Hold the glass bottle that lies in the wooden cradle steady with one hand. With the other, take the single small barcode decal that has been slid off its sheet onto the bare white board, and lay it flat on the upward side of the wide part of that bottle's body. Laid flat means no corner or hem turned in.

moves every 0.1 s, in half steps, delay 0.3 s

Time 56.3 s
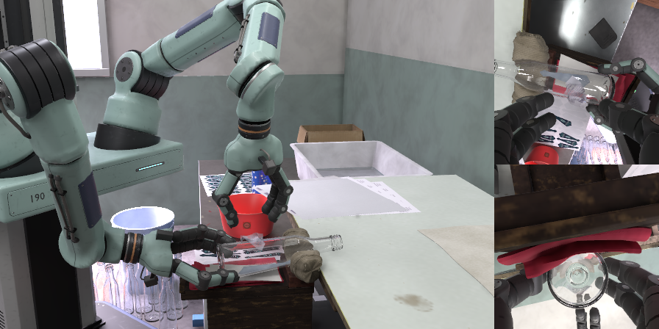C516 R489621497595524519488475596065t500455677i515543678m485543678e420522449 L503595496497597524410507458059t500542677i515460678m485460678e506494562

L504504495513490506500e524598489
L506504496509492504500e519588495
L507504499
hold
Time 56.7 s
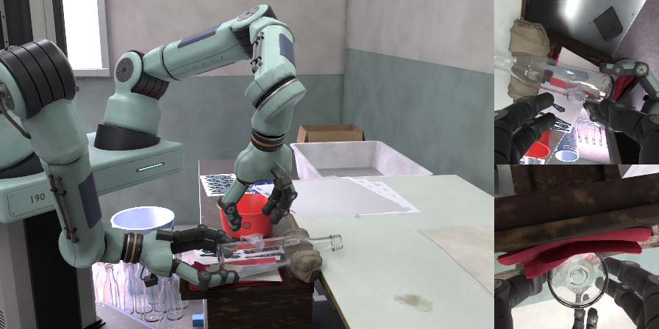C516 R489621497595524519487474596065t500455677i515543678m485543678e420522449 L504596494487592536414508450060t500542677i515460678m485460678e509511555

hold
hold
L499500502499500497500t500498500i500501500m500502500
L496498505496502494500t500495500i500505500m500505500
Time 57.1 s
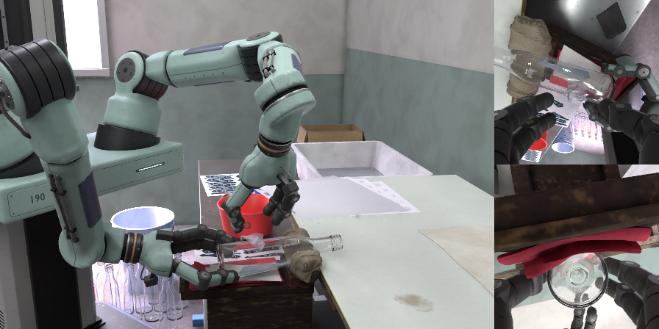C516 R489621497595524519487475596065t500455677i515543678m485543678e420522449 L505596494484591539416508447060t500542677i515460678m485460678e511522554

L495498507492502492500t500495500m500506500
L494498508491504490500t500495500i500505500m500506500
L494498508491504490500t500495500i500505500m500506500
L492498508491504490500t500495500i500505500m500506500e515500522
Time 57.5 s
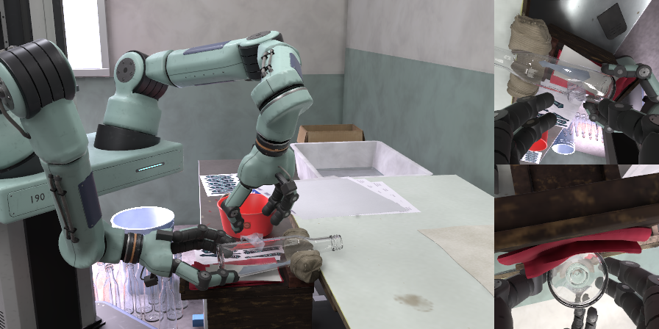C516 R489621497595524519487474596065t500455677i515543678m485543678e420522449 L504596494486591538416510447056t500540677i515461678m485462678e512521555

L495498507491502490500t500495500i500505500m500506500e513498521
L494500508493502491500t500495500i500505500m500506500
L495500507493502491500t500495500i500505500m500506500
L494500508491504490500t500495500i500505500m500506500
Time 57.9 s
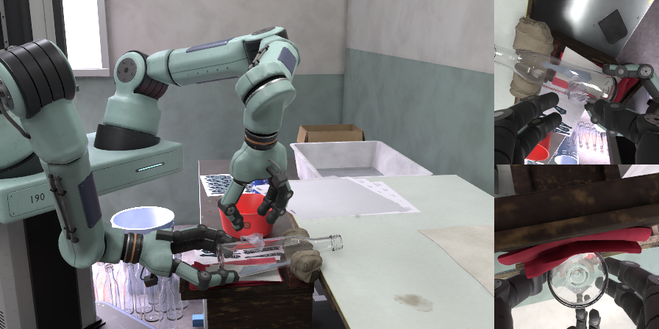C516 R489621497595524519487474596065t500455677i515543678m485543678e420522449 L503596495494594533415513449043t500534677i515467678m485469678e515519561

L494500508491504490500t500495500i500505500m500506500
L495498507491504490500t500495500i500505500m500506500
L495500507493502491500t500495500i500505500m500506500
L494502508493502491500t500495500i500505500m500506500
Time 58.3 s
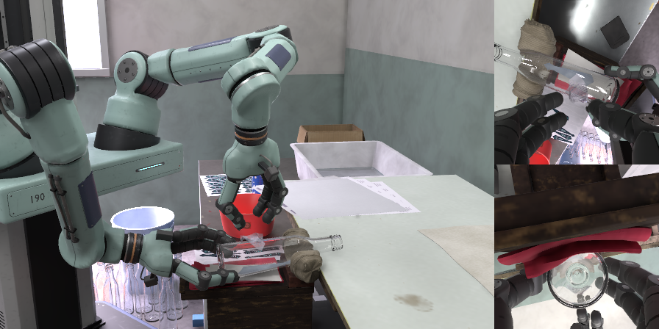C516 R489621497595524519487474596065t500455677i515543678m485543678e420522449 L502596497502596527415516450030t500528677i515473678m485476678e517518565

L494502508492504488500t500495500i500505500m500506500
L495502507492504488500t500495500i500505500m500506500e507502514
L497506507493502491500t500495500i500505500m500506500e508506512
L498510506493502491500t500495500i500505500m500506500
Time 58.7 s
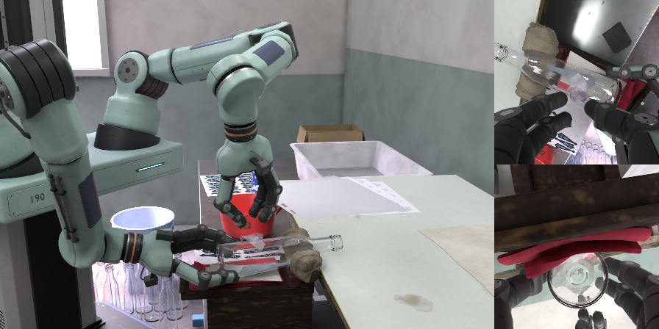C516 R489621497595524519487474596065t500455677i515543678m485543678e420522449 L501596498511597521415520451016t500521677i515480678m485484679e518516569

L498510504t500495500i500505500m500505500
L499510502497502497500t500495500i500505500
L501508503t500495500i500505500m500502499
L500506500500500500500t500496500i500505500
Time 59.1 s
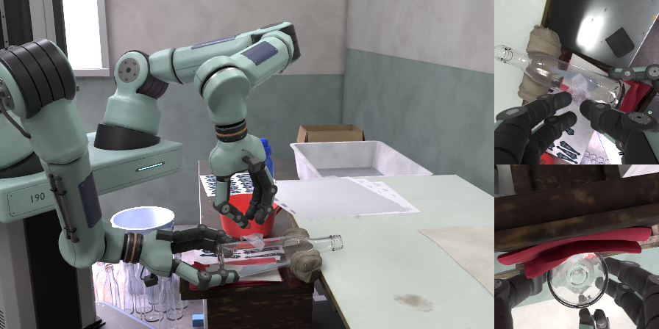C516 R489621497595524519487474596065t500455677i515543678m485543678e420522449 L501597499518597516416524451005t500515677i515485678m485490679e519516571

L500504500t500497499i500502499m500503499
Lt500495497i500504498m500504498
Lt500494497i500504498m500505498
Lt500494497i500504498m500505498
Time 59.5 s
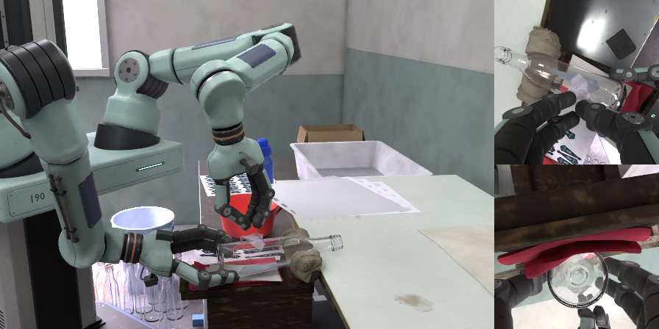C516 R489621497595524519487475596065t500455677i515543678m485543678e420522449 L501599500520597515416524452000t500509677i515491678m485494678e520517571

Lt500499500i500500501m500501500
L498502499505500493500i500499500
L496510498513500480500
L497514497512502477500
L499514497506502485500i500501500
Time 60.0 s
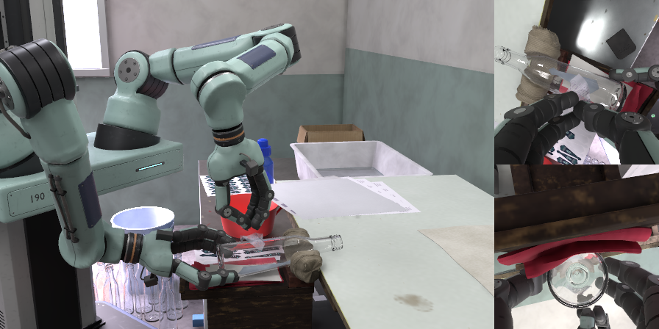C516 R489621497595524519487474596065t500455677i515543678m485543678e420522449 L501599500520597515416524452000t500507675i515493677m485495678e520517571

L501514503
L499512502e502514496
L500510500e504518500
L503510499500500500500e503514499
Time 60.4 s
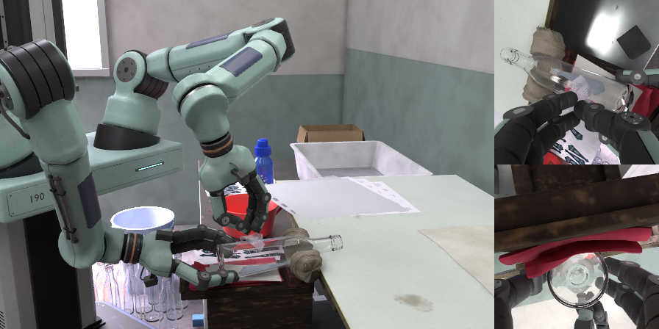C516 R489621497595524519487474596065t500455677i515543678m485543678e420522449 L501602499531593521420538454000t500508676i515492677m485494678e515514563

L502510501t500501500i500499500m500500499
L500508500499500502500t500508500i500492500m500492500
L502506501496500509500t500515500i500487500m500485500
L504504502492498514500t500516501i500485501m500483501
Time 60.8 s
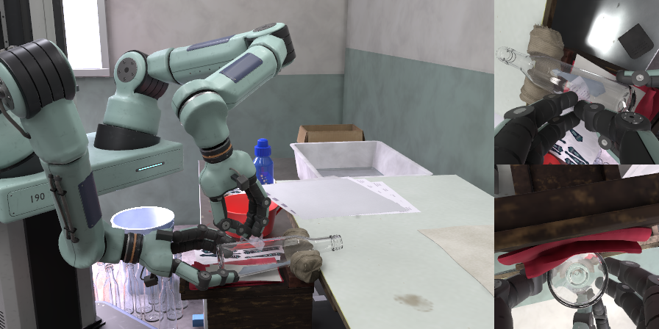C516 R489621497595524519487475596065t500455677i515543678m485543678e420522449 L501605500532592522420538454000t500508676i515493677m485494678e515518562

L503504503491498516500t500515502
L501504503491500516500t500513502
L501504503492500514500t500512502m500498500
L501504503493500510500t500510502
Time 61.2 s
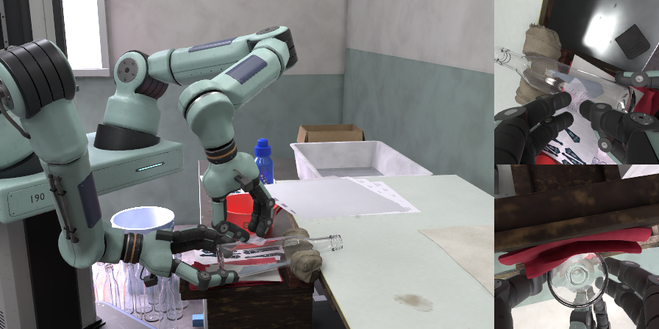C516 R489621497595524519488474596065t500455677i515543678m485543678e420522449 L501605500526595518418531452016t500518675i515479678m485480678e519520567

L500504500497500507500t500509502
L500504500498500506500t500507502
L499504502498500506500
L499504502498500506500t500504502
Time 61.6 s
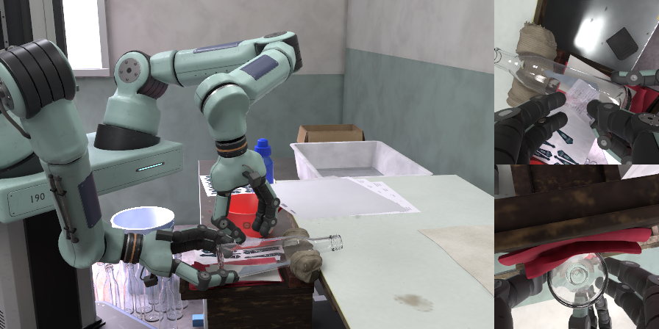C516 R489621497595524519487474596065t500455677i515543678m485543678e420523449 L502605500518598513416522451027t500526676i515476678m485476678e521522572

L500504500498500504500
L500504500498500504500t500502502
hold
L499504502499500502500t500501501e503510503
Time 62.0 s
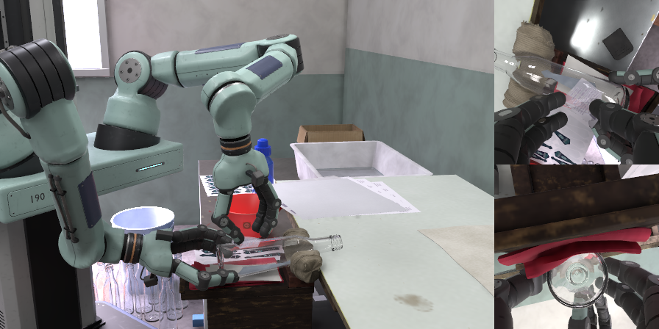C516 R489621497595524519487474596065t500455677i515543678m485543678e420522449 L502605500514598511415518451030t500529677i515476678m485476678e522523574

Le503512503
Lt500501501
hold
Lt500500501
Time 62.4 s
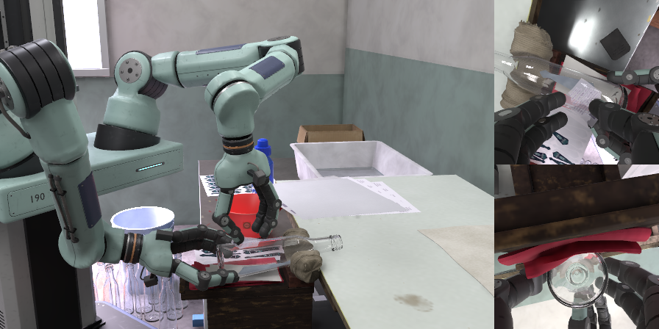C516 R489621497595524519487474596065t500455677i515543678m485543678e420522449 L502605500512599510414515451029t500528677i515476678m485476678e523525576

Lt500500499
hold
hold
Lt500499500
hold
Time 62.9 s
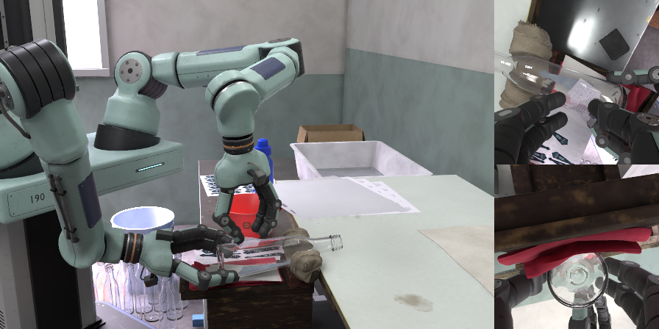C516 R489621497595524519487475596065t500455677i515543678m485543678e420522449 L501605500511599510414515450028t500527677i515476678m485476678e523525576

hold
Lt500499500
Lt500499500
hold
Lt500498500
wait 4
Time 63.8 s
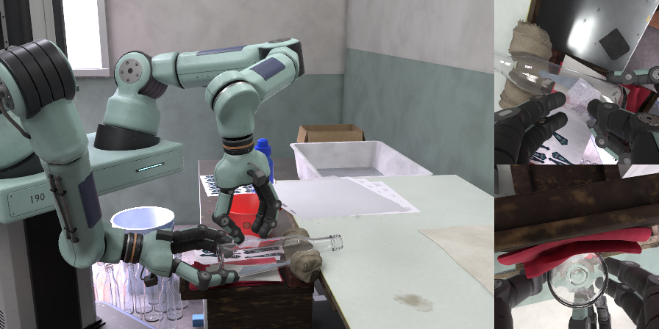C516 R489621497595524519487475596065t500455677i515543678m485543678e420522449 L501605500511599510414515450027t500526677i515476678m485476678e523526576

hold
hold
hold
hold
hold
hold
hold
hold
hold
hold
hold
hold
hold
Lt500500501
Lt500501500
Lt500501500
L502504501t500500499
hold
hold
Lt500500501
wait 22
Lt500500499
hold
hold
hold
Lt500500501
hold
hold
hold
hold
hold
hold
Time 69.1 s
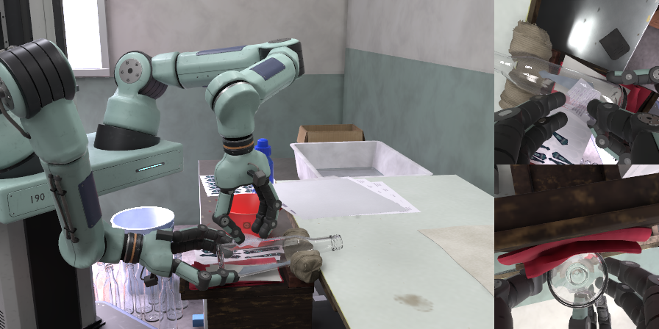C516 R489621497595524519487475596065t500455677i515543678m485543678e420522449 L501605500511599510414515451027t500525677i515476678m485476678e523526576

hold
hold
Lt500500501
hold
hold
hold
hold
hold
Lt500500499
hold
hold
hold
hold
Lt500500501
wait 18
L501498503
L499492502t500501500i500499500m500499500
L498484499t500505500i500495500m500495500
L496476500t500508500i500492500m500492500
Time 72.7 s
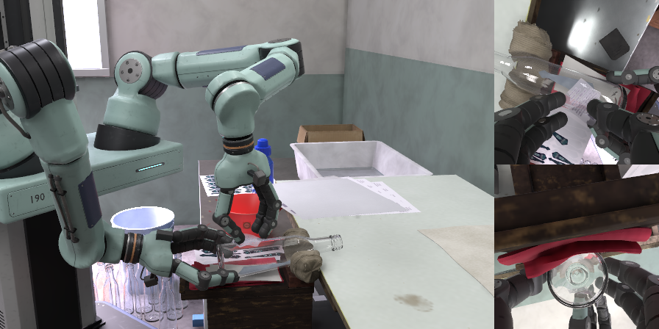C516 R489621497595524519487475596065t500455677i515543678m485543678e420522449 L501605500511599510414515451027t500525677i515476678m485476678e523526576

L492468503t500509500i500491500m500491500
L489462506
L487466505e497476503
L489476506e498484504
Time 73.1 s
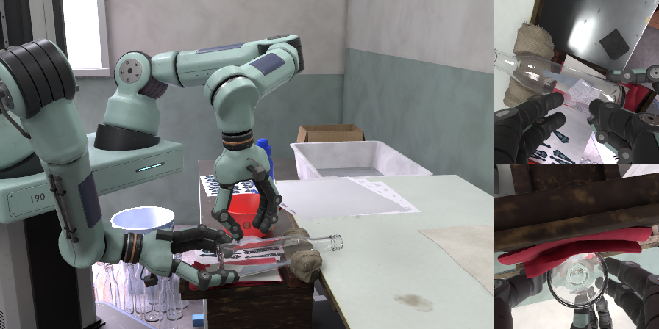C516 R489621497595524519487475596065t500455677i515543678m485543678e420522449 L501602500512599510414515451035t500530677i515472678m485472678e523523576

L494488504e499492502
L497494501
hold
hold
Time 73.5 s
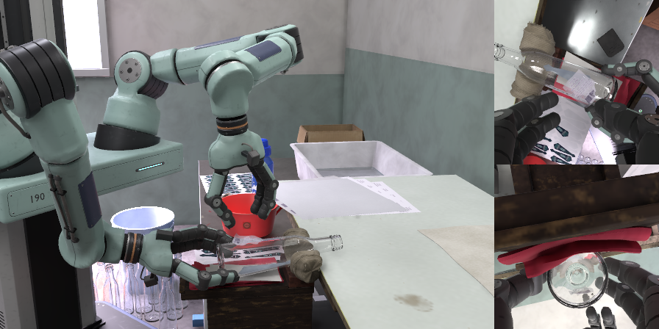C516 R489621497595524519487475596065t500455677i515543678m485543678e420522449 L499596501512599510414515451047t500536677i515466678m485466678e522517577

hold
L501502498t500496500i500504500m500504500
L502506496499500502500t500494500i500506500m500506500
L504510495t500494500
L504512495497500501500t500494500i500506500m500506500
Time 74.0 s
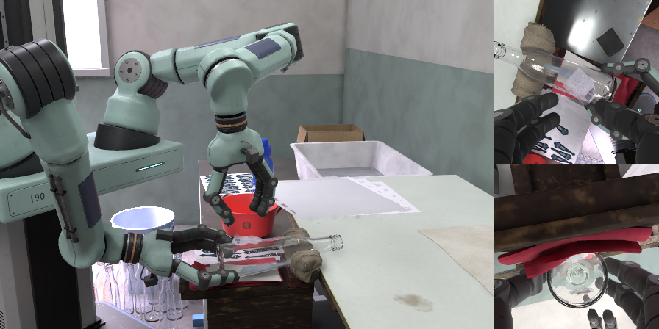C516 R489621497595524519487475596065t500455677i515543678m485543678e420522449 L498595501512599510414515451047t500536677i515466678m485466678e522517577

L504512495497500503500t500494500i500506500m500506500
L502514494t500494500i500506500m500506500
L505516493498500504500t500494500i500506500m500506500
L502516494498500504500t500494500i500506500m500506500
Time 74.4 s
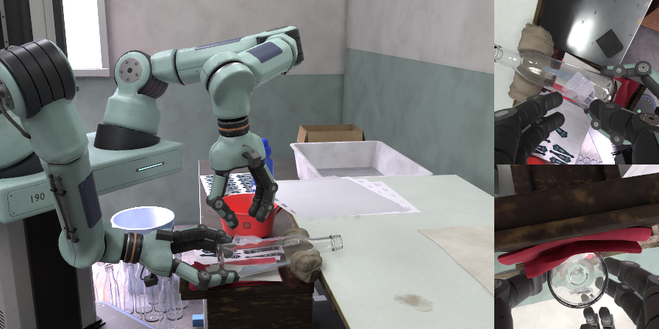C516 R489621497595524519487475596065t500455677i515543678m485543678e420522449 L499597500511599509414514450033t500528677i515473678m485473678e522519576

L503514497498500504500t500494500i500506500m500506500
L503514499498500504500t500494500i500506500m500506500e505520504
L501514498t500494500i500506500m500506500e505520504
L502512501t500494500i500506500m500506500e503512503
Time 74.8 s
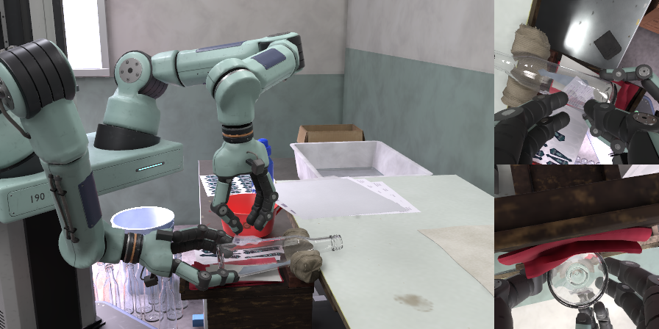C516 R489621497595524519487475596065t500455677i515543678m485543678e420522449 L500600499508599508414511450018t500521677i515480678m485480678e523522577

L502506501t500494500i500506500m500506500e502510501
L502506501t500494500i500506500m500506500e501504503
L500506500t500498499i500502499m500502499e501502503
L500506500t500495498i500504498m500504498e501502503
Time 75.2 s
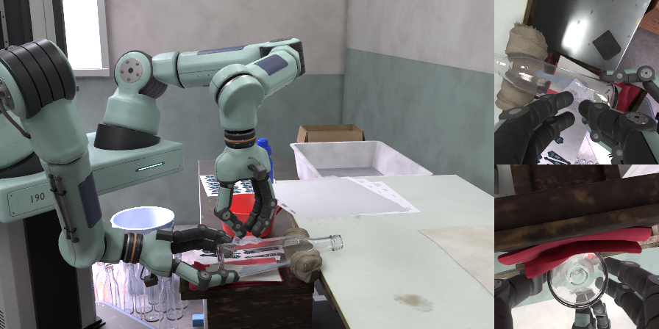C516 R489621497595524519487475596065t500455677i515543678m485543678e420522449 L500603499506599508414509450003t500513677i515487679m485487679e524525577

L500504500t500493497i500506498m500506498e502508501
L500506500t500492497i500506498m500506498e502508501
L500506500
L500506500t500499500i500501500m500501500
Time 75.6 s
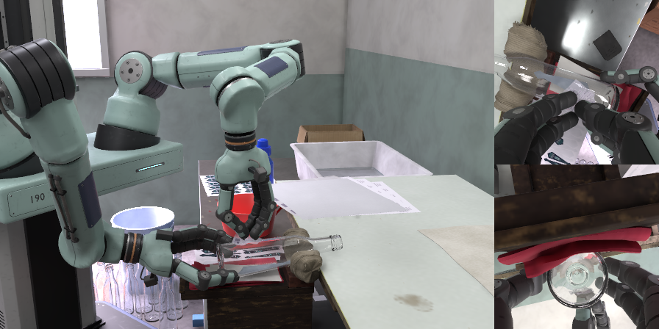C516 R489621497595524519487475596065t500455677i515543678m485543678e420522449 L500604499506599508414509450000t500507676i515493677m485493677e524527577

L502504501
L500504500t500497499i500502499m500502499
Lt500503500i500497500m500497500
L496500498t500513500i500488500m500488500
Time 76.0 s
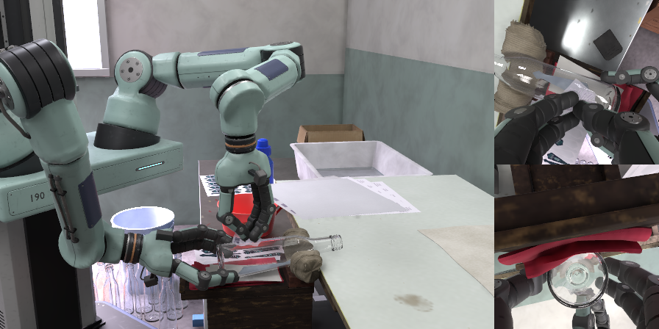C516 R489621497595524519487475596065t500455677i515543678m485543678e420522449 L500605499506599508414509450000t500507676i515493678m485493678e524528577

L496500498t500514500i500483500m500488500
L497500497t500517501i500484501m500484501
L497500497t500512501i500488501
L497502497i500490501
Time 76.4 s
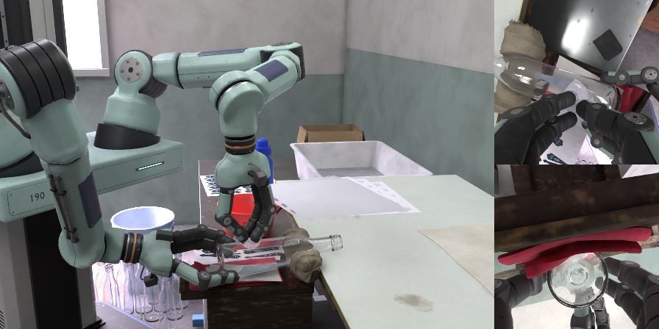C516 R489621497595524519487475596065t500455677i515543678m485543678e420522449 L500606499507599508414510450004t500514676i515487677m485487677e524528577

Li500492501
L497502497t500501500i500496501
L497500497501500498500i500498501
L497500497
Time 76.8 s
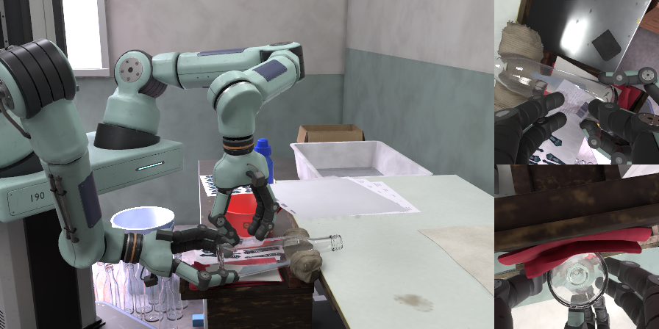C516 R489621497595524519487475596065t500455677i515543678m485543678e420522449 L499606498507599508414510450032t500528677i515473678m485474678e524528576

L497502497501500498500
L497502497501500498500i500501500
L497502497501500498500
L497502497501500498500i500502500
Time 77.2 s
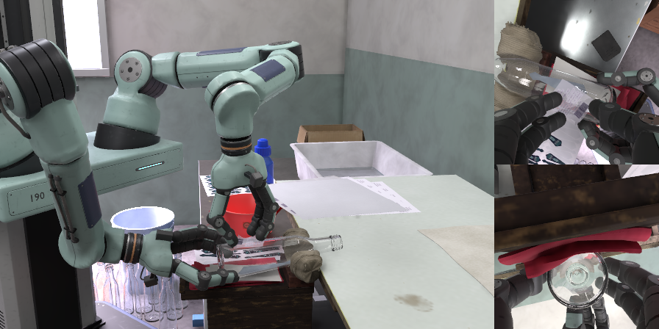C516 R489621497595524519487474596065t500455677i515543678m485543678e420522449 L499606497508599508414511450033t500528677i515471678m485474678e523527575

L496502498i500502500
L498502499501500498500i500502500
Li500502500
L500500500
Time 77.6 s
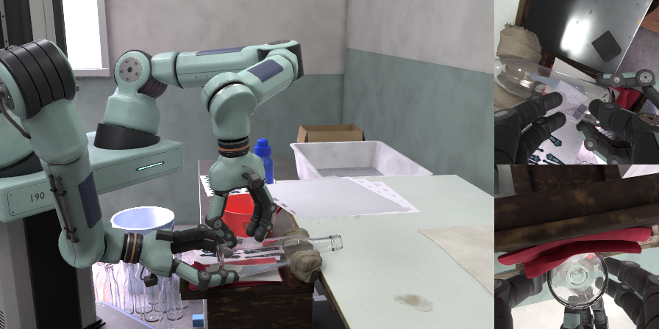C516 R489621497595524519487474596065t500455677i515543678m485543678e420522449 L498606497509599509414512450033t500528677i515472678m485474678e522526573

L500496500
L498490499t500501500i500500499m500498500
L498480499t500505500i500496500m500495500
L499472502t500508500i500492500m500492500e499484506
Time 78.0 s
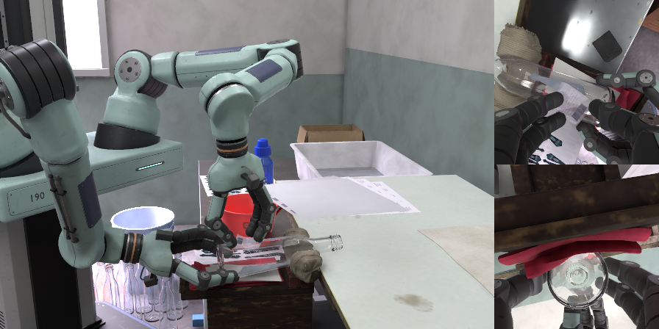C516 R489621497595524519487475596065t500455677i515543678m485543678e420522449 L498606497510599509414513450032t500528677i515473678m485474678e522526573

Rt500504499 L503464508494500499500t500508500i500491500m500491500e507484525
L509458515489500500500i500493500e513484540
L513462516488502502500t500503500e514486543
L512474514491502501500
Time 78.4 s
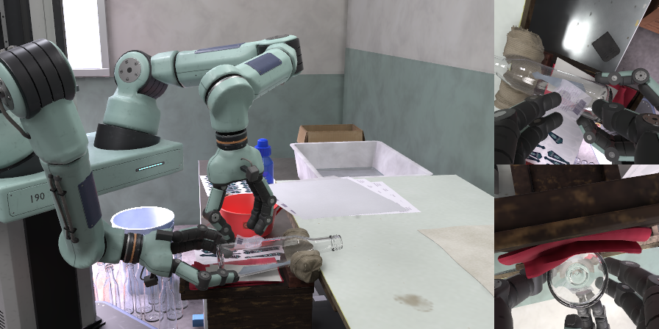C516 R489621497595524519487475596065t500455677i515543678m485543678e420522449 L498602497510599509414513450043t500534677i515469678m485468678e522523573

L508486508496500500500
Rt500505499i500497500 L501494503
hold
hold
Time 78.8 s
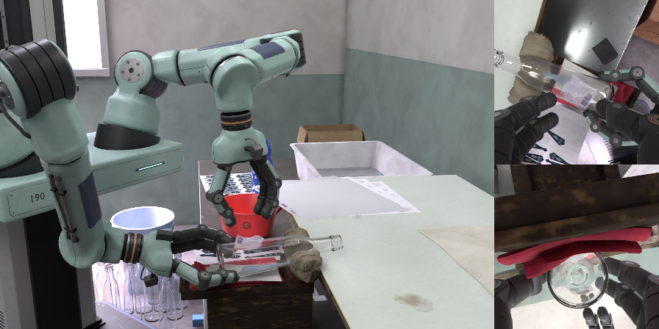C516 R489621497595524519487475596065t500455676i515543678m485543678e420522449 L500595500510599501414509450052t500538677i515464678m485463679e524521581

L500500504496508498500
L501502509490518498500
L500504511488526497500
L500504511486528496500e516542539
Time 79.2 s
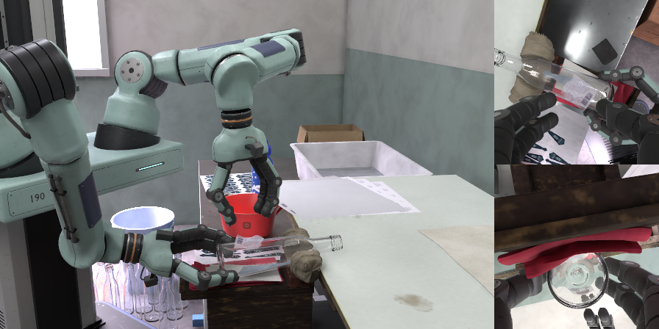C516 R489621497595524519487475596065t500456676i515544678m485543678e420522449 L500595500510600501414509450052t500538677i515464678m485463679e525520582

L501504509486530496500
L502504510486530496500
L501504509486530496500
Re500502500 L501504509485530496500e511556546
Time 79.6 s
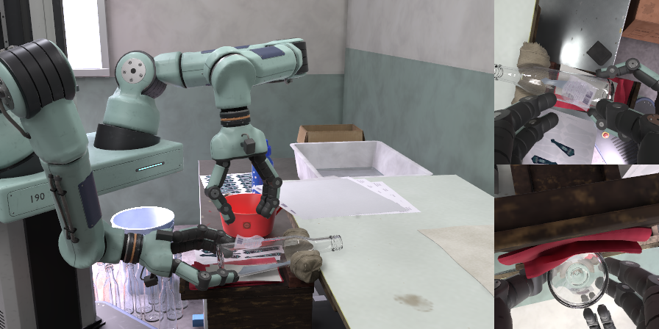C516 R489621497595524519487475596065t500456676i515544678m485543678e420522449 L500595501511599490406507466052t500538677i515464678m485463679e527525589

L500504511484530497500e506562546
L502504512486528498500e505558548
L500504511488526497500e503554545
L501502509488522497500e497548532
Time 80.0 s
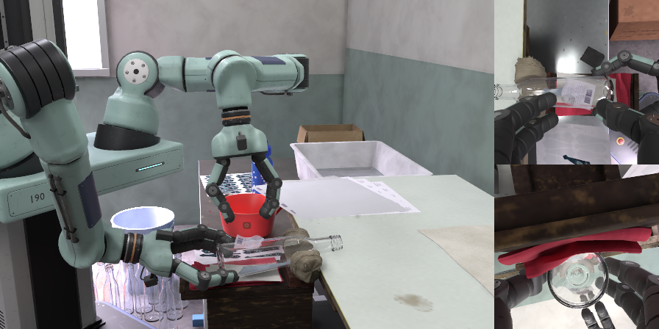C516 R489621497595524519487475596065t500456676i515544678m485543678e420522449 L500596503511597477401508487052t500538677i515464678m485463679e530535598

L500500504493514497500
L499504502
L500500500500500500500
hold
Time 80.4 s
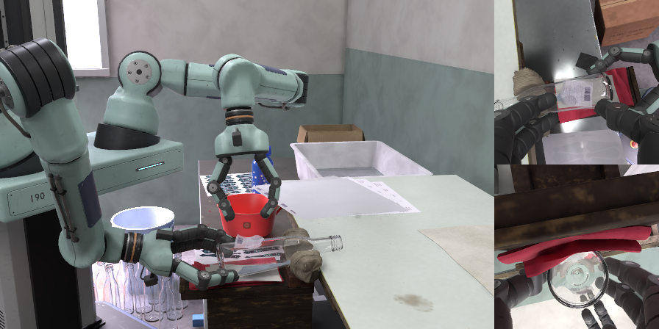C516 R489621497595524519487475596065t500456676i515544678m485543678e420522449 L500596505508594467401509504052t500538677i515464678m485463679e530547607

hold
L501504494506498501500t500496500i500504500m500504500
L503506488512496498500t500493500i500507500m500508500
L503506484516494498500t500490500i500510500m500511500
L503506484519492497500t500489500i500511500m500511500
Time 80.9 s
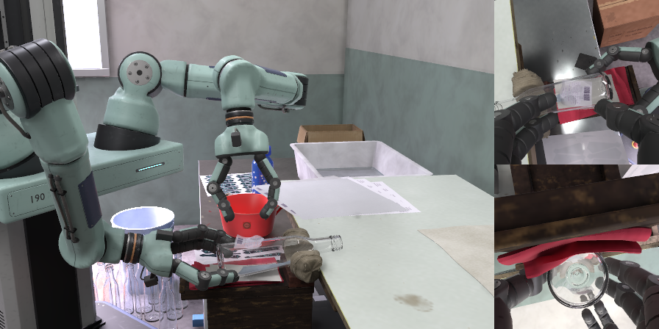C516 R489621497595524519487475596065t500456676i515544678m485543678e420522449 L500597505507594466401510505052t500538677i515464678m485463679e530548608

L503506484520492498500t500489500i500511500m500511500
L503508484520492498500t500495500i500505500m500506500e490466441
L504508485520492498500t500495500i500505500m500506500
L504510486520492498500t500498499i500502499m500502499
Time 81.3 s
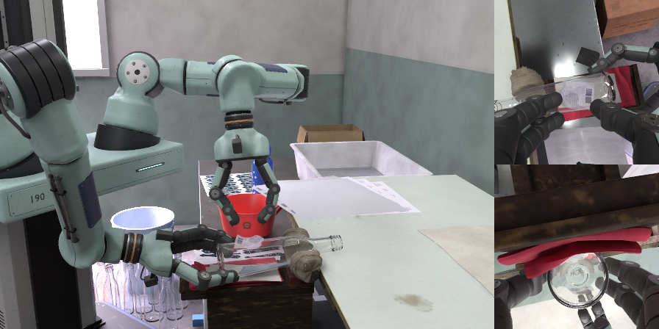C516 R489621497595524519487475596065t500456676i515544678m485543678e420522449 L501598502510597477401510502032t500528677i515473678m485474679e530541599

L504514486519494497500t500495498i500504499m500504498
L502518490516494498500t500498500i500503500m500502500
L502516494510496498500t500499500i500501500m500501500
L501514498t500497499i500502499m500503499
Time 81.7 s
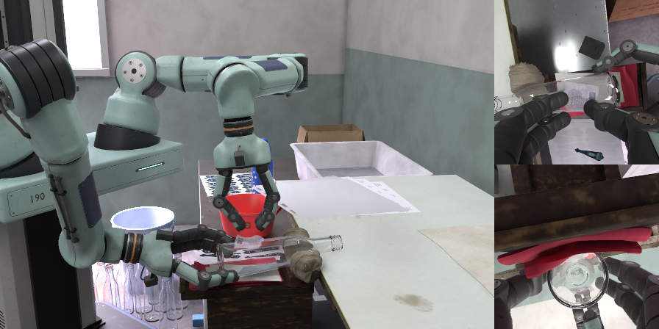C516 R489621497595524519487475596065t500456676i515544678m485543678e420522449 L502600500512599492401512498017t500521677i515480678m485481678e528533587

L500510500500500500500t500501500i500499500m500500501
L502510501t500498500i500501500m500502500
L502508501t500496499i500503499m500503499
L502508501t500501501i500500501m500499500
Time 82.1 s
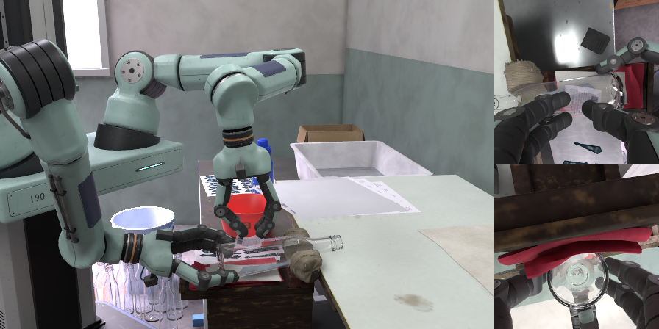C516 R489621497595524519487475596065t500456676i515544678m485543678e420522449 L502604498513599501401513496011t500517675i515483677m485484677e526532581

L500506500
L500506500t500505501i500497501m500496501
L502502501499498502500e502510505
L504502502497496501500t500504501e504514511
